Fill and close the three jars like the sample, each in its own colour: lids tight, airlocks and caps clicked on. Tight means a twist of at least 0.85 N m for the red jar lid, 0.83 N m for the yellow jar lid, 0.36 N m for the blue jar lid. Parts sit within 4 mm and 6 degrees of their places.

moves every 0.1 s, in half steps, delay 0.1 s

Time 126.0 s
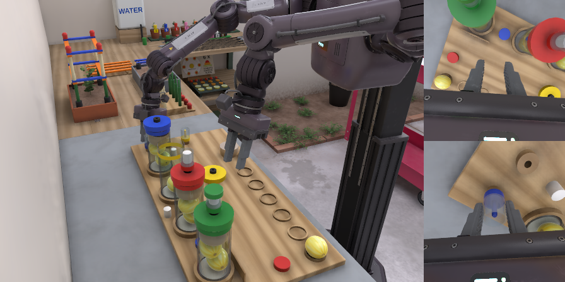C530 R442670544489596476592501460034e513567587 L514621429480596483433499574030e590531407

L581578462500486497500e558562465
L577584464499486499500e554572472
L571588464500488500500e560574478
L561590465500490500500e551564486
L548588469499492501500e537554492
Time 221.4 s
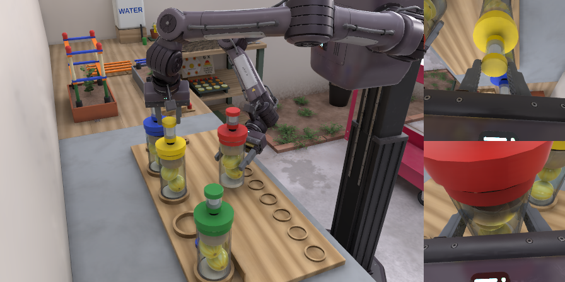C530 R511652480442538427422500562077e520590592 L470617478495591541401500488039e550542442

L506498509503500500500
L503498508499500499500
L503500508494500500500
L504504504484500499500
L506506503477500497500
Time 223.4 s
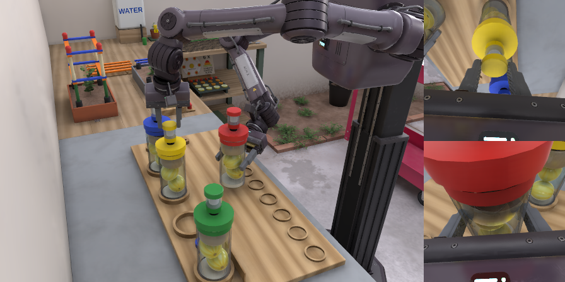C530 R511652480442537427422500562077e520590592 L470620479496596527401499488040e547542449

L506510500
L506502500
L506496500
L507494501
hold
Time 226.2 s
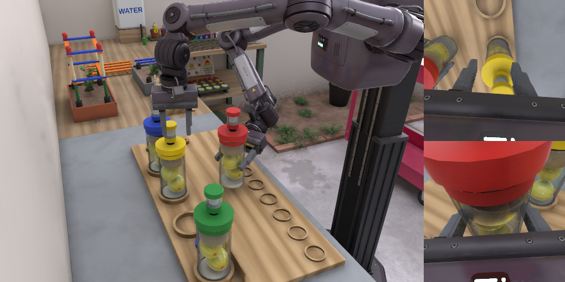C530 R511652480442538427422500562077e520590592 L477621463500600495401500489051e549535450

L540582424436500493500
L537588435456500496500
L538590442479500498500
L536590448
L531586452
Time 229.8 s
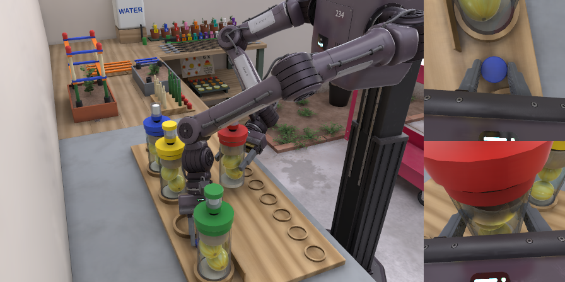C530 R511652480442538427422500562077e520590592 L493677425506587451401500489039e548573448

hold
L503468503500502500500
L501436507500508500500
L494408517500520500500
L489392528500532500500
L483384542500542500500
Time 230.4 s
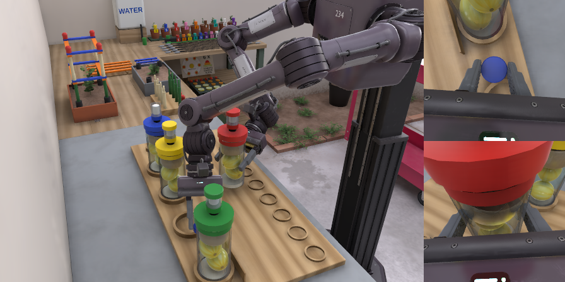C530 R511652480442538427422500562077e520590592 L492662428500587450400500500039e549563442

L479390552500548500500
L474394559500552500500
L471398565500554500500
L470402572500558500500
L470404578500560500500
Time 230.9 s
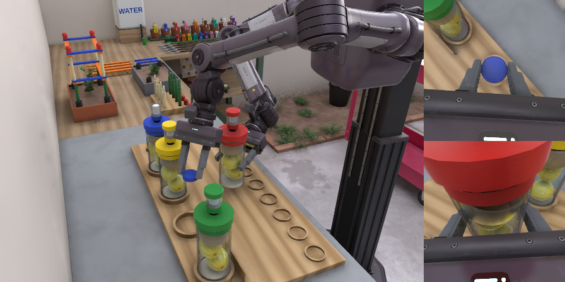C530 R511652480442538427422500562077e520590592 L484633443476587456412500547039e554541436

L467410583500560500500
R503494500 L463416590500562500500
R492494486 L461426597500562500500e504462521
R478496469 L461436603500560500500
R468496456 L458454612500558500500
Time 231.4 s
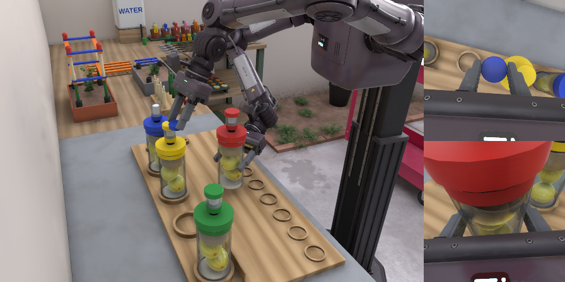C530 R509652478442538427422500562077e520590591 L474610468456587476452500588039e558527438

R463494446 L457474616501556501500
R459492442 L457496619501554501500
R459494442 L460514616501548501500e469518562
R461494443 L460524613501542501500
R461492443 L463528602499536501500
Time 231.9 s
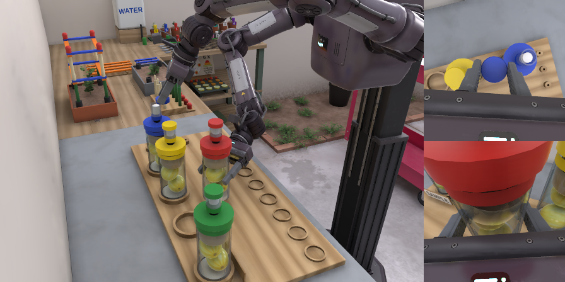C530 R498653462442538428422500562077e520591582 L462608499450587500501500600039e552527450

R461492443 L470526572499522501500
R461492443 L480522542501508501500
R462492442 L491512517
R465494445
R475498457 L506498497
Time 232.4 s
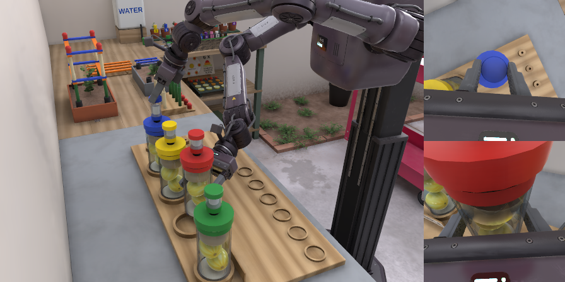C530 R485653446442538427422500562077e521593569 L455614514450587507515500599039e547534463

R482500473
R490506487
R497510497
R503514500
R503516500
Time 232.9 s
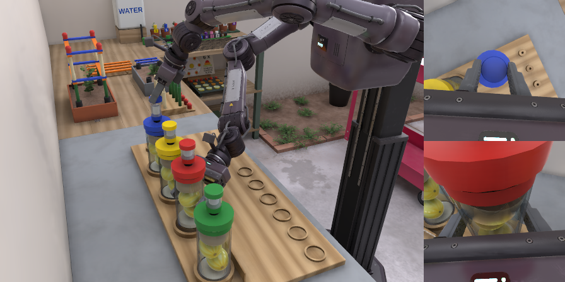C530 R481656440442538427422500562077e524594561 L455614514450587507515500599039e547534463

R504516501
R506514503
R503506503
hold
hold
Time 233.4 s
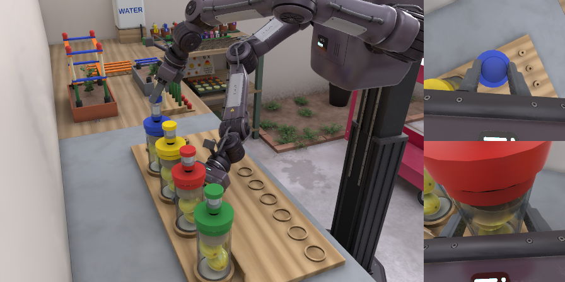C530 R481660440442537427422500562077e526596559 L455614514450586507514500599039e547534463

hold
hold
hold
L501500501
hold
hold
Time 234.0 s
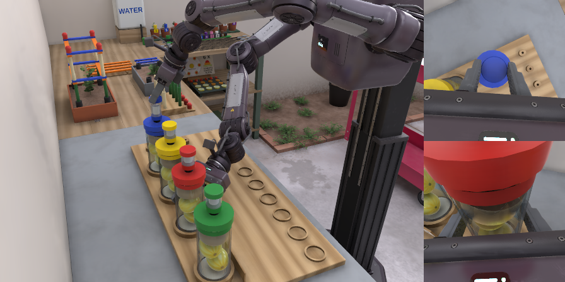C530 R481660440442537427422500562077e526597559 L455614513450586507514500599039e547534463

L504498501
hold
R503494503
hold
hold
hold
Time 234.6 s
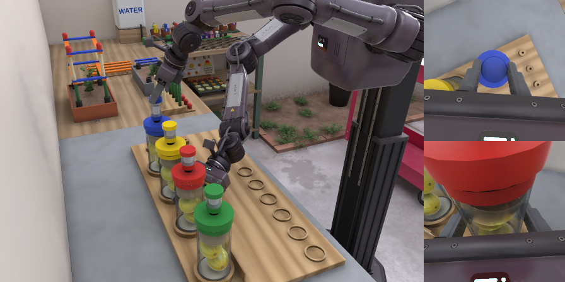C530 R481660440442537427422500562077e526596559 L455614513450587507514500599039e547534463

hold
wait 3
R503494503500500500527
R503496503
hold
hold
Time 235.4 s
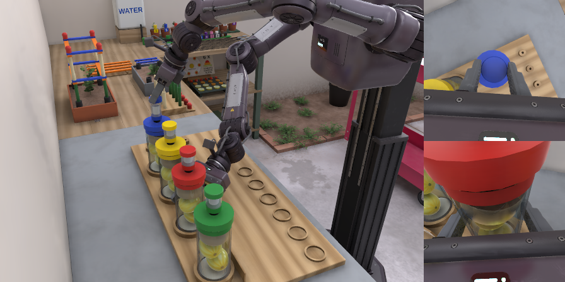C530 R481659440442537427422500562087e526596559 L455614514450586507514500599039e547534463

hold
hold
hold
R503500500
hold
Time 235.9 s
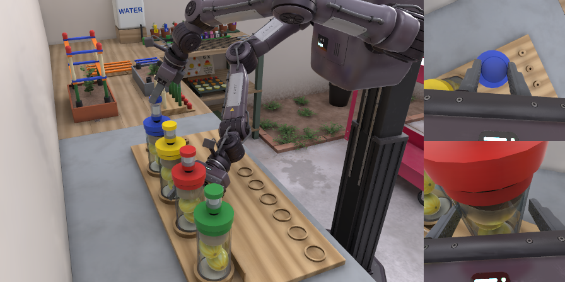C530 R481659440442537427422500562104e526596559 L455614514450587507514500599039e547534463

hold
hold
hold
hold
R515492518
R528486534
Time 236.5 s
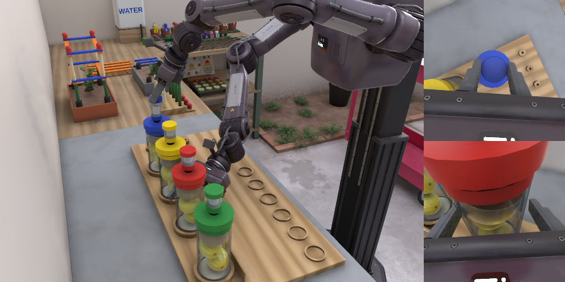C530 R481660440442537427422500562104e526596559 L455614514450587507514500599039e547534463

R532480544
R535476544
R538476547
R541474550501500499500
R545470562506500497500
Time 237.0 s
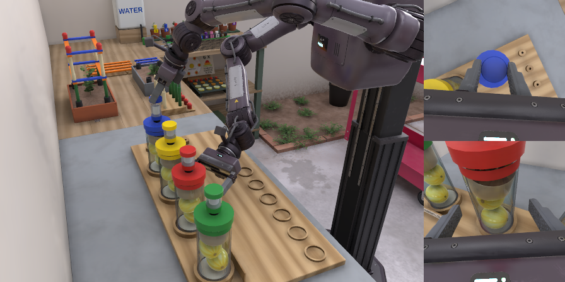C530 R490655452442538427422500562104e522594572 L455614514450586507514500599039e547534463

R549470578510500493500
R533482599514500489500
R514494616516500487500
R501502626517500486500
R494504627518500485500e515452606
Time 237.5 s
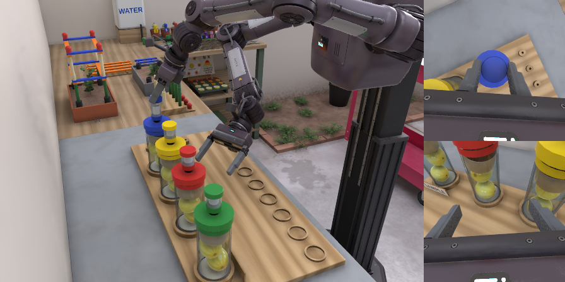C530 R499649476446549432422500562104e519587595 L455614514450586507514500599039e547534463

R491508627520500486500
R488510627520500486500
R487512626517500486500
R487512617514500489500
R490508589510500493500
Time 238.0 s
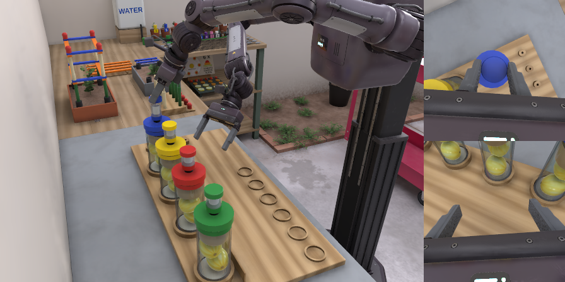C530 R497651511453566441422500562104e528574623 L455614514450587507514500599039e547534463

R493504558
R497502528
R499500507501500499500
hold
R503498497
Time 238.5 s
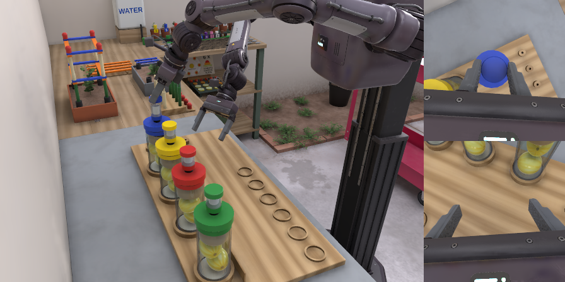C530 R495652525456570444422500562104e535570633 L455614514450587507514500599039e547534463

L504500499500500503500
L504504499501500516500
L506508497503500528500
L507508496504500527500
L506506497504500521500
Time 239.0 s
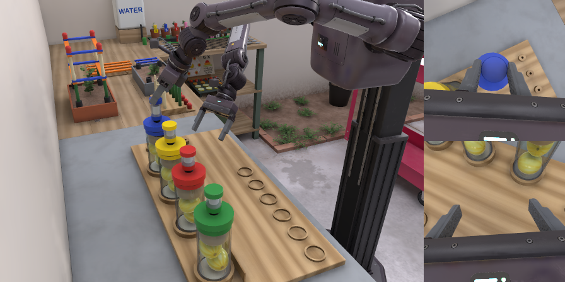C530 R495652525456571444422500562104e535570633 L455615514444582508514501599039e547534459

L501502499
L500500500
L497498500
L499500499499500496500
L500502497499500487500
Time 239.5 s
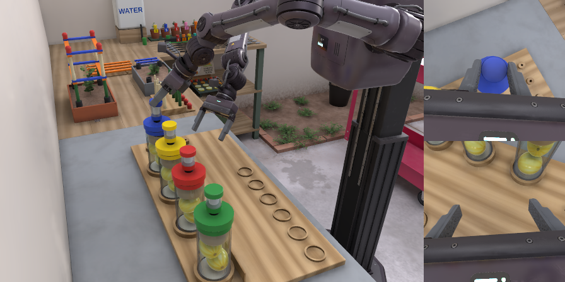C530 R495652525456571444422500562104e535570633 L455617514434575509514500599039e548535456

L501506499499500479500
L503510500497500475500
L504510499497500477500
L504506499499500487500
hold
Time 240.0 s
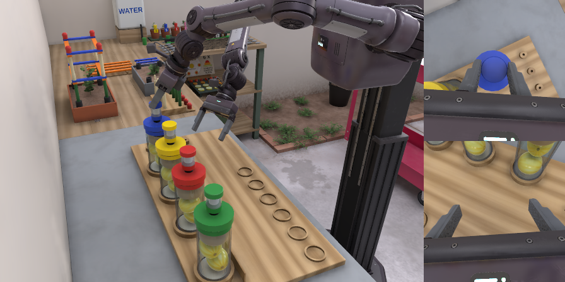C530 R495652525456571444422500562104e535570633 L455619514449586508514500599039e546537462

hold
L504510499
L504518499
L504526499
L504532499
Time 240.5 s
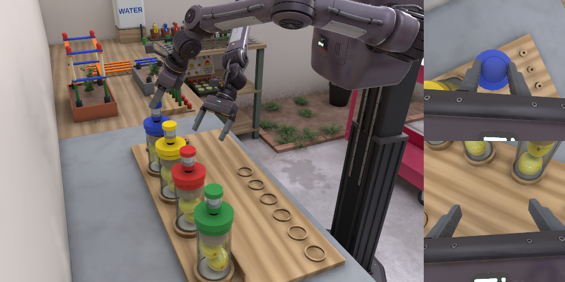C530 R495652525456571444422500562104e535570633 L455619514450586508514500599039e546537463

L504534499
L504534499
hold
L504532499
L506522497
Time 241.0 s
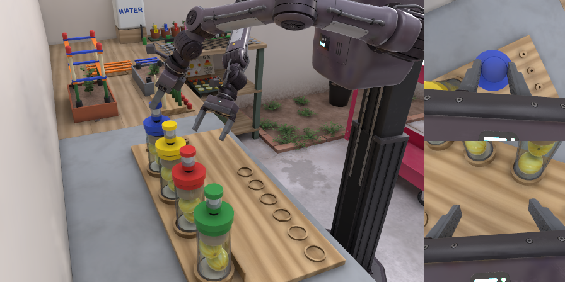C530 R495652525456570444422500562104e534570633 L455619514448585508514499599039e545538463

L506512497
L504504499
L504496499
hold
hold
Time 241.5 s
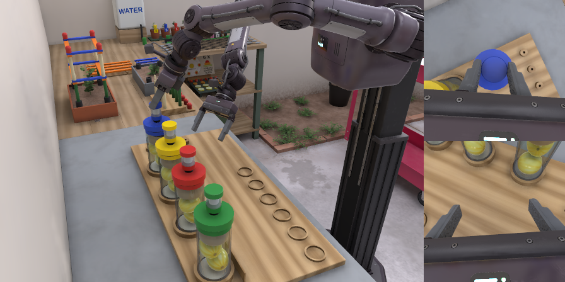C530 R495653525456571444422500562104e535570633 L455619514451587508514500599039e546537463

hold
hold
hold
hold
L504498499500500500512
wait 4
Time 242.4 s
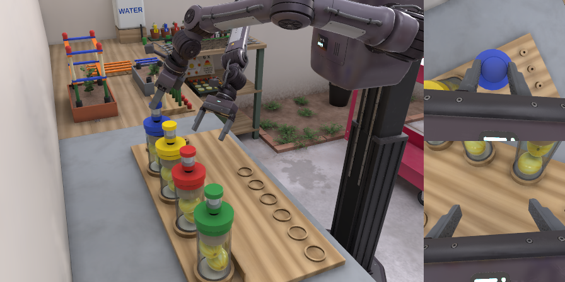C530 R495652525456571444422500562104e535570633 L455619514450586507514500599047e546537463

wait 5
L504498496
hold
hold
hold
L520484494
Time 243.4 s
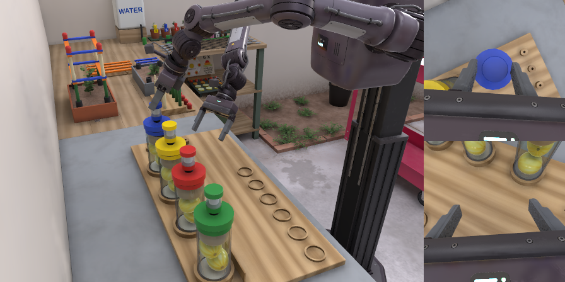C530 R495652525456571444422500562104e535570633 L455619513451587507514500599051e546537463

L540470489
L565466478
L589470468e531460438
L602472464
L605476464
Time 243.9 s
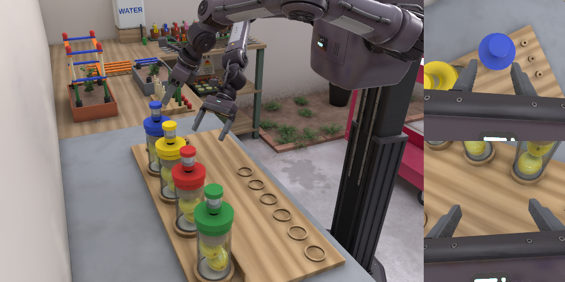C530 R495652525456571444422500562104e535570633 L468613509450586508514500599051e551529451

L601478465
L594480467
L572484476
L548492483
L523496492
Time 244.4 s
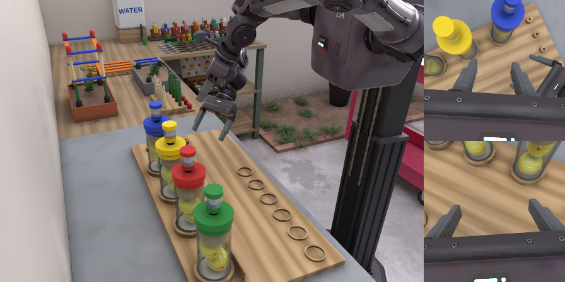C530 R495652525456571444422500562104e535570633 L493607501450586508515500599051e563522435

hold
L504500499
L504500499
hold
hold
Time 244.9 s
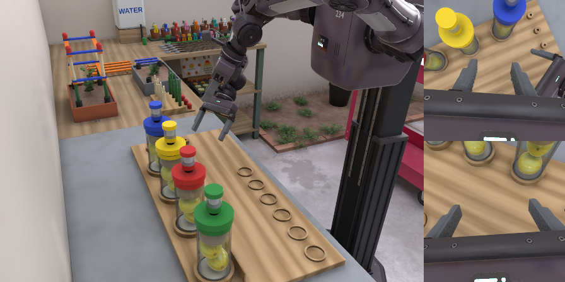C530 R495652525456571444422500562104e535570633 L495607500451587507514500599051e564522433

hold
hold
hold
hold
hold
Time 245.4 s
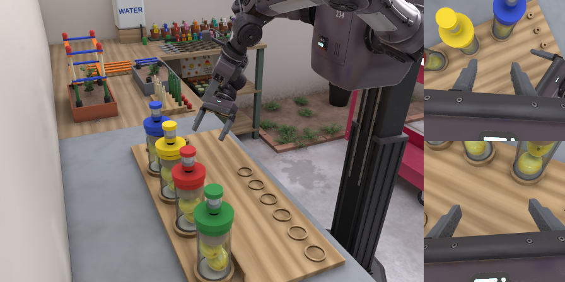C530 R495652525456571444422500562104e535570633 L495607500451587507514500599051e564522433

hold
hold
hold
hold
hold
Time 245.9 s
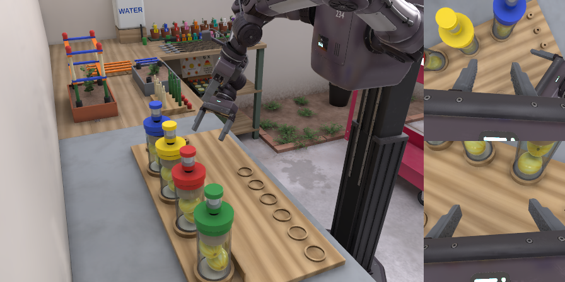C530 R495652525456571444422500562104e535570633 L495607500451587507514500599051e564522433

done
